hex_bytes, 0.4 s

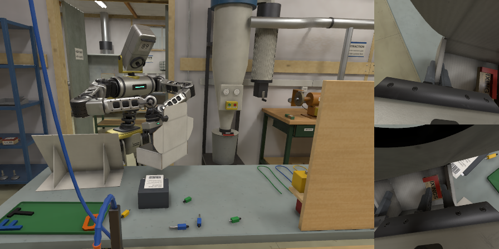R -129 359 980, 15 98 -9, -51 0 -86, 24. L -38 406 1126, 49 82 -29, -52 1 -85, 9. Base. Camera 550, 1 25 97, 100 -2 0

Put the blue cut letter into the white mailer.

7DD9A368E7BC8298CFC81800800800800800800FFF800800800
